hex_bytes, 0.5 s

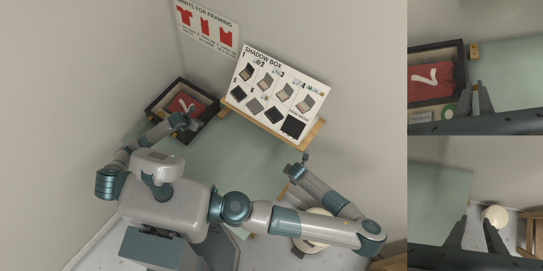R 344 1405 534, 21 94 26, 79 -1 -62, 42. L -144 1418 891, 36 82 44, 77 0 -64, 13. Base. Camera 1565, -8 87 49, 100 9 0

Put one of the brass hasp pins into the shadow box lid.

800800800800800800AC14F85545A7800800800FFF800800800
